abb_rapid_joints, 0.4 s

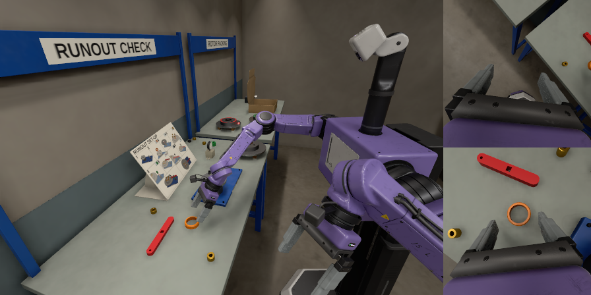R joints 96 14 64 72 66 49 34, 672 -8 911, 51 21 -83, 38 -93 -1, 85. L joints 148 103 65 137 32 131 6, 389 404 1135, 46 19 -87, 37 -93 0, 94. Torso joints 766. Base. Camera 526 695 1551, 4 -90 -43, -100 -2 -4
T_ROB_R: MoveAbsJ [96.1,14.0,64.1,72.0,65.8,49.2,34.0], vmax, fine, tool0;
T_ROB_R: g_MoveTo 85.0;
T_ROB_L: MoveAbsJ [148.4,102.8,64.8,137.3,32.3,130.9,5.8], vmax, fine, tool0;
T_ROB_L: g_MoveTo 94.0;
Set_torso [765.9];
Set_base [0.0,0.0,0.0];

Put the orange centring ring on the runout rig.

T_ROB_R: MoveAbsJ [96.0,13.1,63.8,70.9,65.2,49.4,34.4], vmax, fine, tool0;
